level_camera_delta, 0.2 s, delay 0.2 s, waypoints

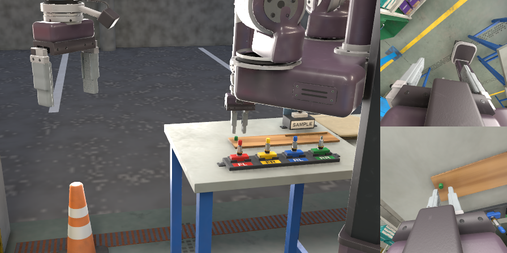R 172 511 1451, 0 100 0, 100 0 7, 24. L -209 206 768, 0 100 0, 53 0 85, 94. Base. Camera 562, 0 33 94, 100 -1 0

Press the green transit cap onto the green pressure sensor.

R492502504500500501500 L502499500500500500500 B500500500
